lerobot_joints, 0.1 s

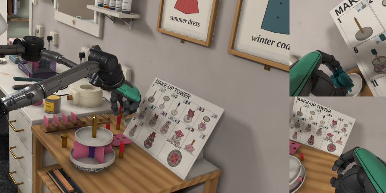R joints 140 78 -109 106 -78 64 -153, 538 -299 1030, -3 30 -95, 99 10 0, 13, tips 15 33 124, 24 61 125, 6 61 125, -10 40 66, -22 39 59. L joints 104 30 -104 77 32 -62 95, 754 172 868, 39 7 -92, -84 -37 -39, 35, tips 15 -20 124, 24 -71 125, 6 -70 125, -10 -42 56, -22 -42 51. Torso joints 169. Base. Camera 171 -1254 1432, 40 86 -32, 92 -38 11
{"right_j1.pos": 140.2, "right_j2.pos": 78.5, "right_j3.pos": -109.4, "right_j4.pos": 105.6, "right_j5.pos": -78.0, "right_j6.pos": 64.2, "right_j7.pos": -152.7, "right_grip.pos": 14, "right_thumb_x.pos": 15.0, "right_thumb_y.pos": 32.7, "right_thumb_z.pos": 124.3, "right_index_x.pos": 23.7, "right_index_y.pos": 60.9, "right_index_z.pos": 125.3, "right_middle_x.pos": 6.2, "right_middle_y.pos": 61.2, "right_middle_z.pos": 125.5, "right_ring_x.pos": -10.0, "right_ring_y.pos": 40.1, "right_ring_z.pos": 65.9, "right_little_x.pos": -21.6, "right_little_y.pos": 39.4, "right_little_z.pos": 59.4, "left_j1.pos": 104.2, "left_j2.pos": 30.3, "left_j3.pos": -104.4, "left_j4.pos": 76.9, "left_j5.pos": 31.6, "left_j6.pos": -61.6, "left_j7.pos": 95.1, "left_grip.pos": 36, "left_thumb_x.pos": 15.5, "left_thumb_y.pos": -20.5, "left_thumb_z.pos": 124.2, "left_index_x.pos": 23.7, "left_index_y.pos": -70.8, "left_index_z.pos": 125.2, "left_middle_x.pos": 6.4, "left_middle_y.pos": -69.9, "left_middle_z.pos": 125.2, "left_ring_x.pos": -10.3, "left_ring_y.pos": -42.4, "left_ring_z.pos": 55.9, "left_little_x.pos": -22.0, "left_little_y.pos": -41.6, "left_little_z.pos": 51.1, "t1.pos": 168.6, "forward.pos": 0.0, "left.pos": 0.0, "turn_left.pos": 0.0}

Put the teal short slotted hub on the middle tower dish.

{"right_j1.pos": 140.2, "right_j2.pos": 78.5, "right_j3.pos": -109.4, "right_j4.pos": 105.7, "right_j5.pos": -78.2, "right_j6.pos": 64.2, "right_j7.pos": -152.6, "right_grip.pos": 14, "right_thumb_x.pos": 15.5, "right_thumb_y.pos": 32.7, "right_thumb_z.pos": 124.6, "right_index_x.pos": 23.7, "right_index_y.pos": 61.4, "right_index_z.pos": 125.3, "right_middle_x.pos": 6.8, "right_middle_y.pos": 61.0, "right_middle_z.pos": 124.7, "right_ring_x.pos": -10.0, "right_ring_y.pos": 40.1, "right_ring_z.pos": 65.9, "right_little_x.pos": -21.5, "right_little_y.pos": 38.7, "right_little_z.pos": 59.6, "left_j1.pos": 106.3, "left_j2.pos": 28.7, "left_j3.pos": -103.5, "left_j4.pos": 83.5, "left_j5.pos": 32.4, "left_j6.pos": -67.6, "left_j7.pos": 96.5, "left_grip.pos": 21, "left_thumb_x.pos": 16.9, "left_thumb_y.pos": -40.0, "left_thumb_z.pos": 119.6, "left_index_x.pos": 22.7, "left_index_y.pos": -61.5, "left_index_z.pos": 123.3, "left_middle_x.pos": 6.0, "left_middle_y.pos": -59.6, "left_middle_z.pos": 122.1, "left_ring_x.pos": -10.7, "left_ring_y.pos": -42.7, "left_ring_z.pos": 55.6, "left_little_x.pos": -21.4, "left_little_y.pos": -40.9, "left_little_z.pos": 51.6, "t1.pos": 168.5, "forward.pos": 0.1, "left.pos": 0.0, "turn_left.pos": 0.0}
